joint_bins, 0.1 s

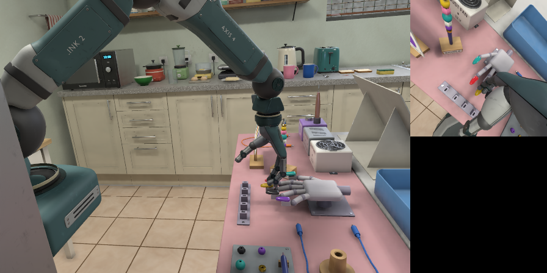R joints 56 42 92 46 35, 375 -413 103, 1 60 -80, -2 -80 -60, 88, tips 15 -5 124, 21 98 125, 4 98 125. Torso joints 650. Base. Camera -358 -402 452, 93 15 -32, 14 -99 -7

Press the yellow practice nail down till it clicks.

128 129 127 128 128 234 128 128 128 128 128 128 128 128 128 128 128 128 128
